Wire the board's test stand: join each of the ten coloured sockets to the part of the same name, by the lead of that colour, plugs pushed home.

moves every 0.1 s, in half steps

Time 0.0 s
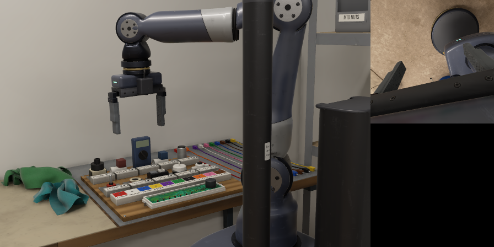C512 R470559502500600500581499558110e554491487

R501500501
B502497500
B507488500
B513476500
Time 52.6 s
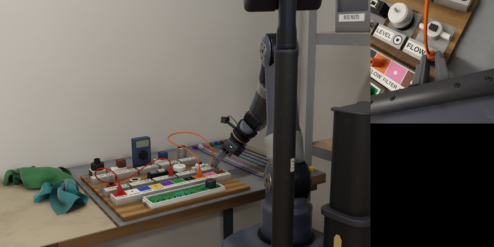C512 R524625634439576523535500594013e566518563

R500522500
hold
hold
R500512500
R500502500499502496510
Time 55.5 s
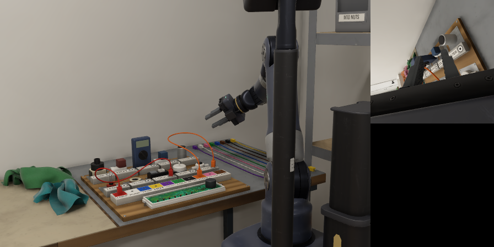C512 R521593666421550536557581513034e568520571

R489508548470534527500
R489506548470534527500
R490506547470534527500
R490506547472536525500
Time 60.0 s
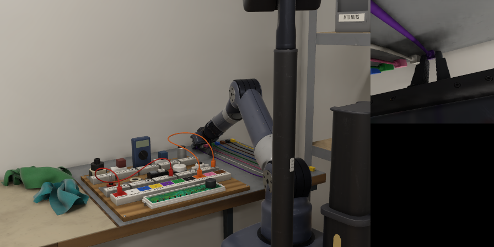C512 R508635728461557572413500452015e550556615

hold
hold
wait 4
R501498496
hold
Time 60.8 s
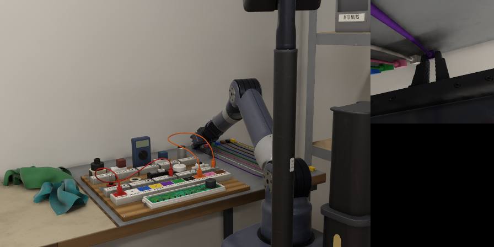C512 R508635727460557572412500452013e549556615

hold
R501498499
R501496499
R501478499
R501454499
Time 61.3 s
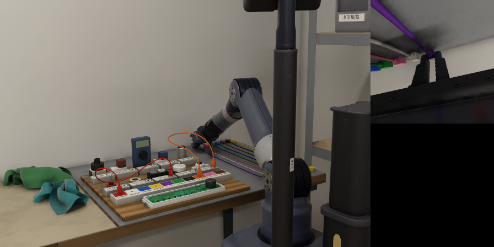C512 R508632727460557572413500452013e550555614

R503424497500492492500
R501402496503484483500
R500390492504480476500
R494390483504474473500
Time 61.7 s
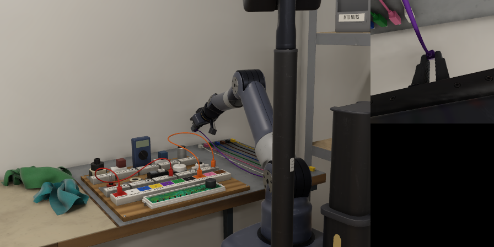C512 R508614727460560569418511443013e551547609

R486404460503470469500
R480414438506468466500
R472432418507466465500
R467448405506464463500
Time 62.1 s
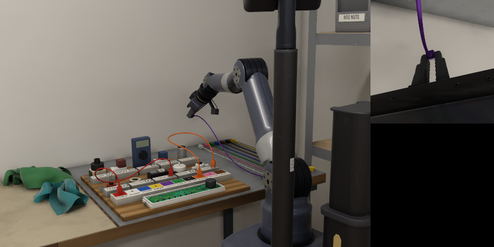C512 R502594713461569561443533425013e551537599

R466466404504466462500
R466474401506464460500
R469482404506464463500
R469486404506464463500
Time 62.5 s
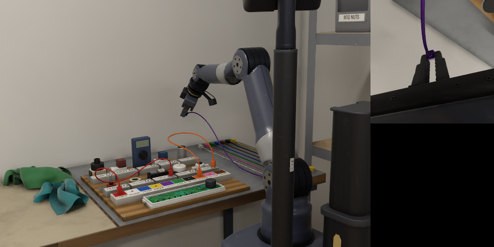C512 R496590694465576555472548417013e550528585

R469490407504464462500
R469490407504464462500
R469490407506464463500
R470490408506466463500
